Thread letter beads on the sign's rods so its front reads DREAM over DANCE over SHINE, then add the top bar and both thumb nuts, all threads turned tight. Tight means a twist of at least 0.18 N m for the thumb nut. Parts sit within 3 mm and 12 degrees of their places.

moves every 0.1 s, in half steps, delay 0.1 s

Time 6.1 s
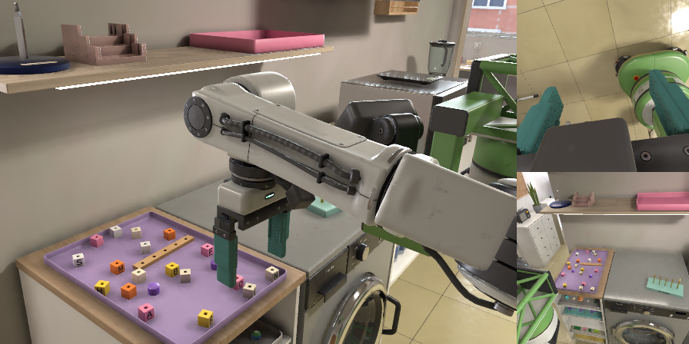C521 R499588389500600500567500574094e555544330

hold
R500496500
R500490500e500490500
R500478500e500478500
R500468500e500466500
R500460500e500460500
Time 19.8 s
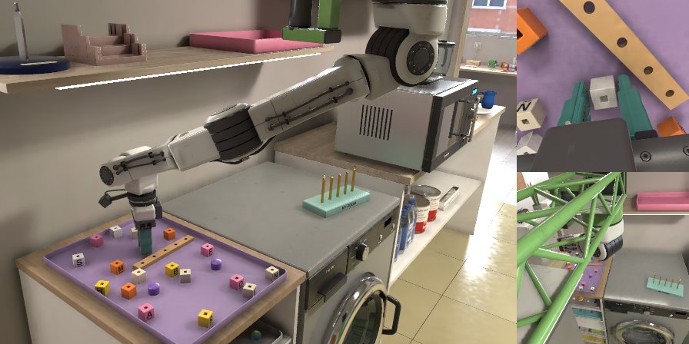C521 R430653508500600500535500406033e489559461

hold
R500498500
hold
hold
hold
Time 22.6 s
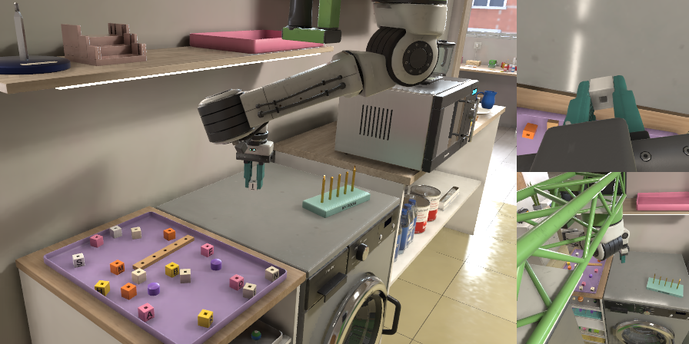C521 R504624554500600500599500483023e485556477

R597482561502462499500
R596480559500462500500
R596482559500462500500
R597484561500460500500
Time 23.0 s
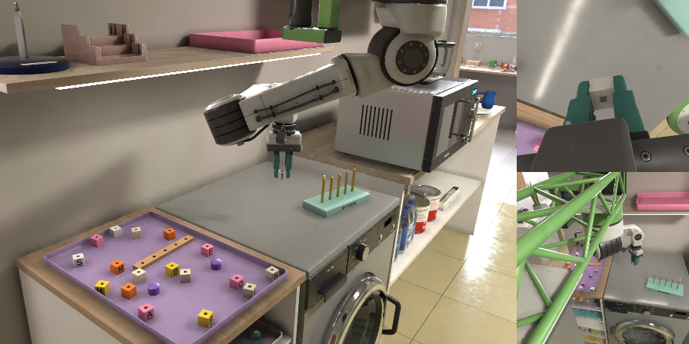C521 R524620567500600500599500511023e488562496

R597486561500460500500e532524604
R599490560500462500500e539520603
R599492560502462499500e548522599
R597496561502462499500e555522595
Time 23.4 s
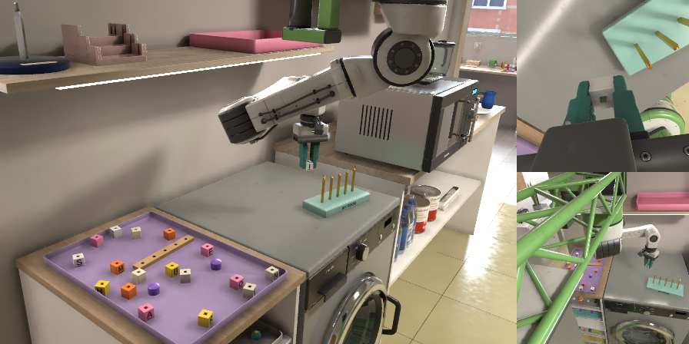C521 R545617579500600500592500538023e496567518

R593498558500462500500e552504595
R586498553500466500500e546486589
R567498541502474499500e537488566
R544500527502482499500
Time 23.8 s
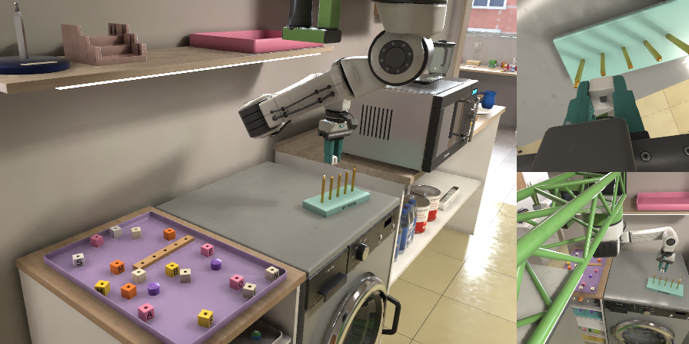C521 R565617592500600500578500562023e506567536

R523500514502490499500
hold
hold
hold
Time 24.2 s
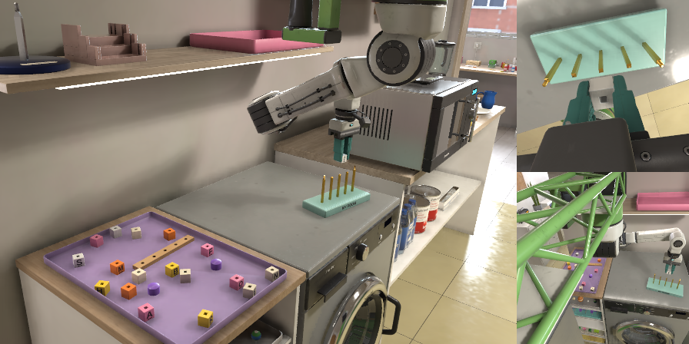C521 R568617594500600500575500566023e508567538

hold
R500514496
R499530494498502501500
R500540496
R499540498
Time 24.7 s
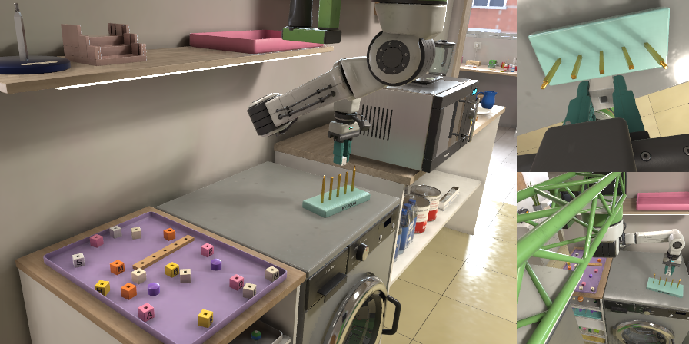C521 R568621593500600500576500565023e509570537

R499534498
R500528500
R500526500
R502528499e501506495
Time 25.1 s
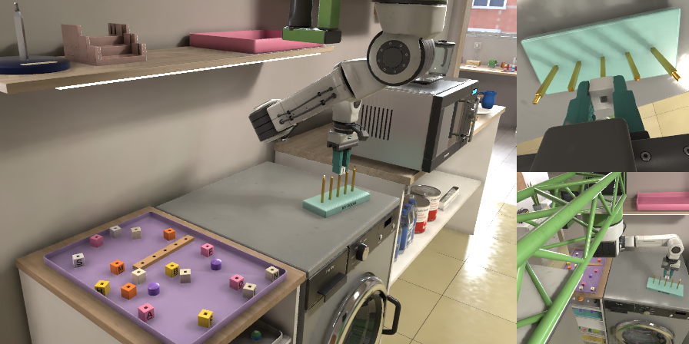C521 R568628593500600499576500565023e510573535

R502534499
R500540500
R500544500
R499542498
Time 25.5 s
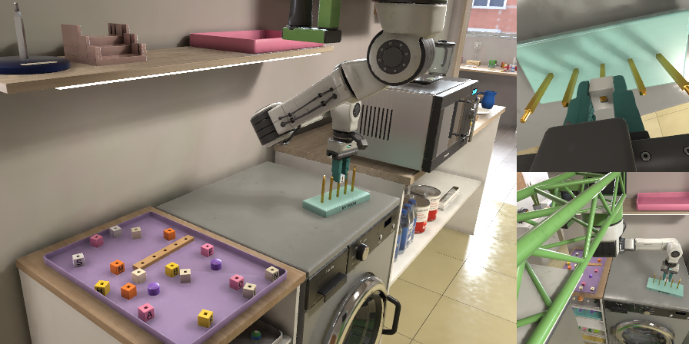C521 R568636593500600499576500565023e511576534

R500544500
R500542500
R500534500
R500522500500500500510e502504499
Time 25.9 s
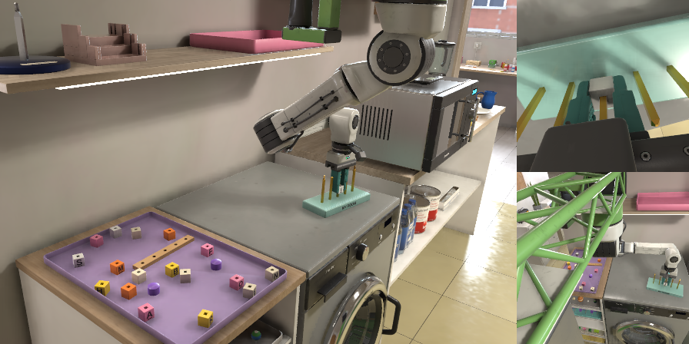C521 R568645593500600499576501565023e513579532

hold
hold
hold
hold
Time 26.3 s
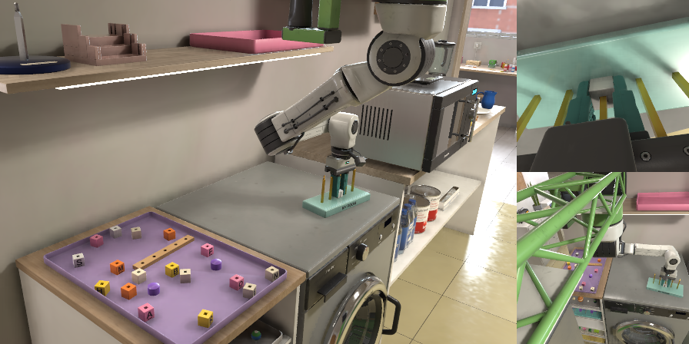C521 R568647593500600499576501565023e513579532

hold
hold
hold
R502482499
R502460499
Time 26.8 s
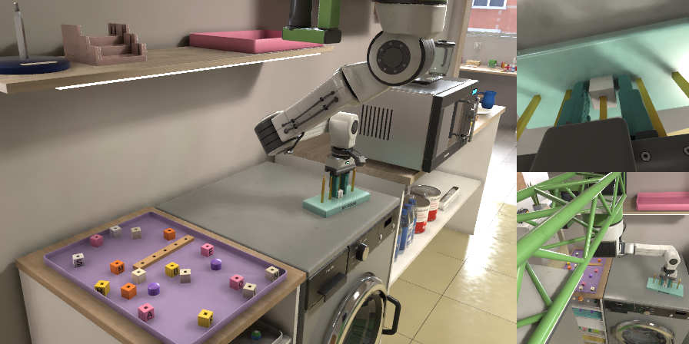C521 R568647593500600499576501565033e513579532

R500432500
R497410499e479464512
R490398495e472454512
R477402488
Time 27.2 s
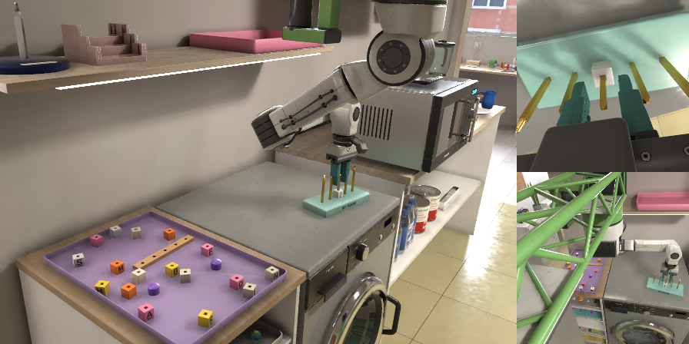C521 R568631593500600500576500565033e509572535

R445436475500504500500
R414472461500506500500
R397496452500506500500e441486414
R395504454500506500500e446484411
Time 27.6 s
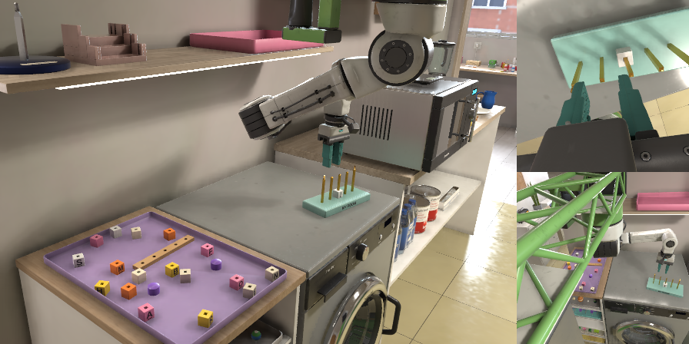C521 R554620587500600500578500563033e498568523

R395508454500506500500e455486410
R395510454498506501500e462488411
R397512452498506501500e470488411
R398514454500506500500e475486412
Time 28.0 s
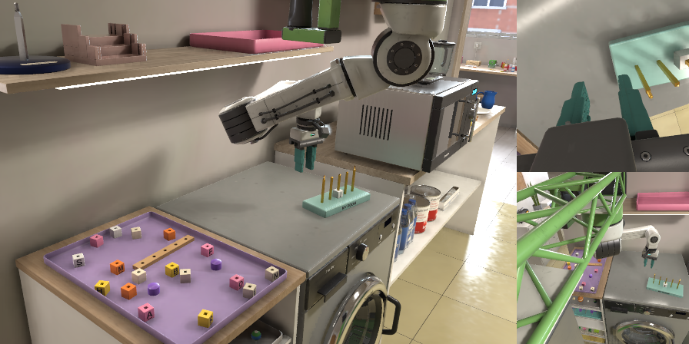C521 R532622577500600500581500559033e490565503

R397516452500506500500e480484416
R395516454500506500500e486484422
R398516454500506500500e491486426
R396516455500506500500e493486434
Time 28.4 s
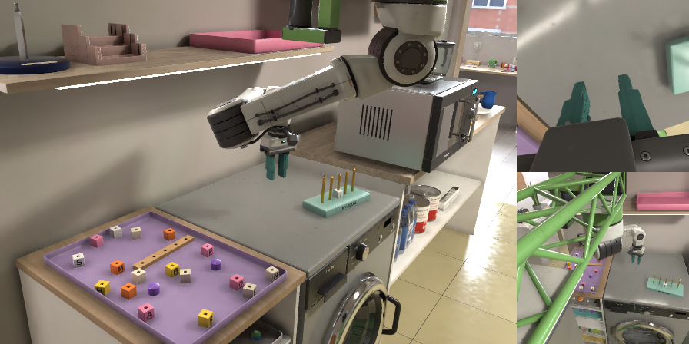C521 R510625567500600500583500555033e487562486

R397516452e496486439
R397516452500504500500e498486445
R397514452500506500500
R398516454498506501500
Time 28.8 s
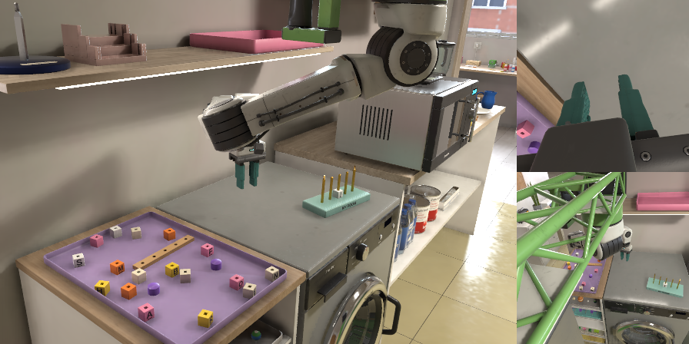C521 R488629557500600500585500552033e486559474

R398516454500506500500
R398516454500506500500e501488474
R395514454501506502500e499488482
R396516455499506503500e498490489
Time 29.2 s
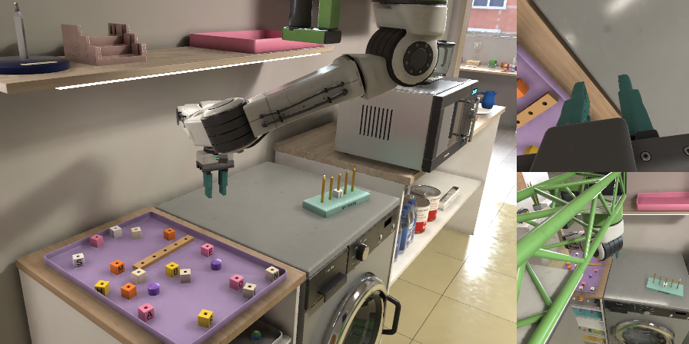C521 R466632547501600500588499548033e486557469

R397516452501506502500e498494497
R398514454500506500500
R397514452500506500500
R399516456501506502500
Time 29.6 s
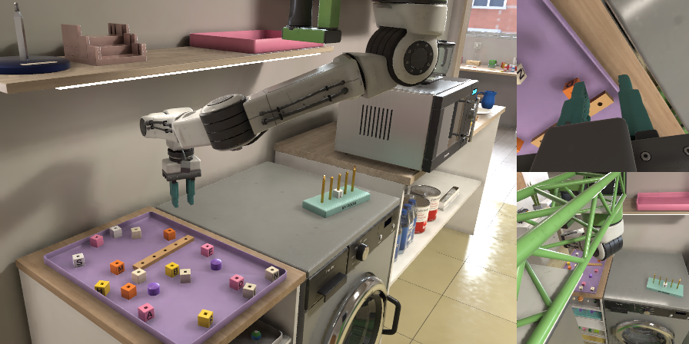C521 R444635537501600500590499544033e486556470

R401516457501506502500
R409514461499506503500
R429510471
R453506479499502503500
